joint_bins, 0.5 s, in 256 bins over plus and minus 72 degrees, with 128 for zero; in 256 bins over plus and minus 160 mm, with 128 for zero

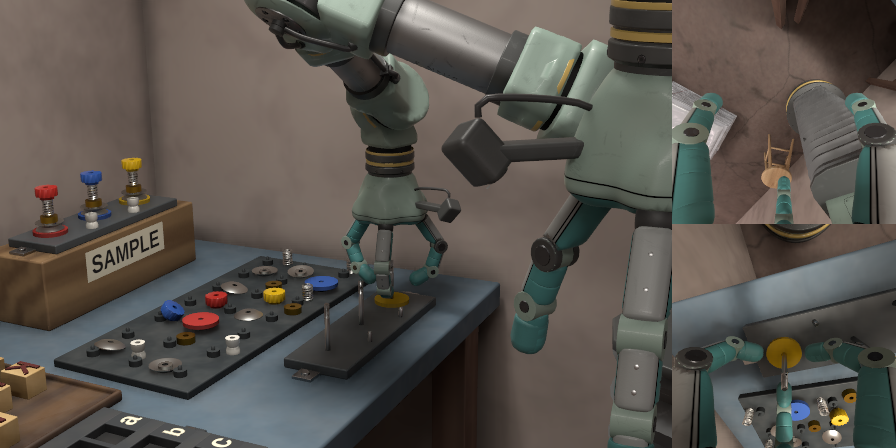R joints 124 39 93 121 62 65 23, 62 -593 32, 0 0 -100, 95 -30 0, 50, tips 0 -33 134, 28 17 134, -29 17 134. L joints 116 25 -86 97 -108 126 -58, 444 86 258, 0 0 -100, 0 -100 0, 142, tips 0 82 147, 71 -41 147, -71 -41 147. Torso joints 252. Base. Camera 826 362 468, -56 -78 -28, -81 59 -2

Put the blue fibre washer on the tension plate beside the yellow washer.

134 128 123 100 103 138 131 91 128 128 128 128 128 128 128 128 128 128 128 128 128 128 128 128 255 128 128 128 128 128 128 128 128 128 129 128 128 128
